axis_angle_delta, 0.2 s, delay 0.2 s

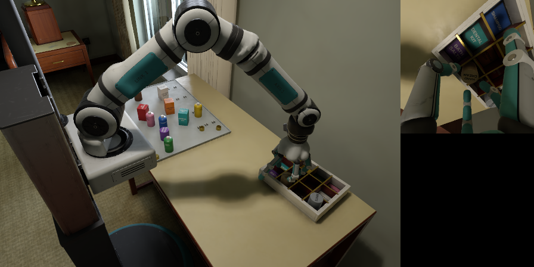R 568 -296 91, 0 0 -100, 6 -100 0, 55, tips 0 -36 146, 99 -32 140, 21 29 146, -21 28 146, -99 -32 140. Base. Camera -45 -661 799, 43 64 -64, 83 -55 0

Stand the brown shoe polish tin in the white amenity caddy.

position: -2.4 9.9 3.4; rotation: 0.36 0.58 -0.74 0.6; gripper: 5.8; thumb: 0.0 -0.1 0.0; index: 1.3 -0.4 -1.0; middle: 0.1 0.1 0.1; ring: -0.1 0.2 0.1; little: -1.3 -0.4 -1.0
base: 0.0 0.0 0.0
